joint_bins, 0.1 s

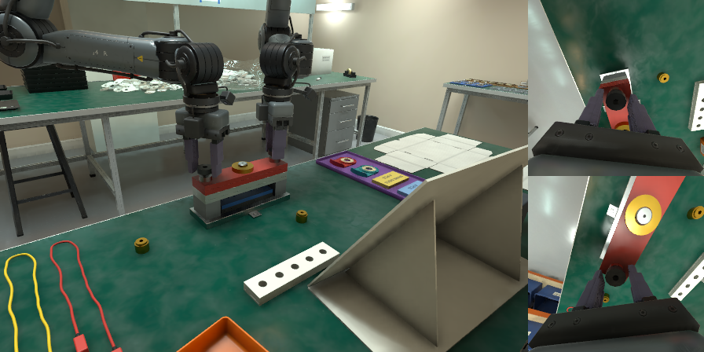R joints -15 21 -51 116 44 -91 65, 217 -99 906, 0 0 -100, 82 58 0, 44. L joints -23 11 -25 116 -44 -91 -40, 212 93 906, 1 0 -100, 93 -37 1, 44. Torso joints 618. Base. Camera 788 -382 1179, -72 55 -42, 60 80 3

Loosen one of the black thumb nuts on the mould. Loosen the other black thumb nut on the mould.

133 128 122 126 146 127 158 119 129 122 133 125 110 125 96 119 128 128 128 128
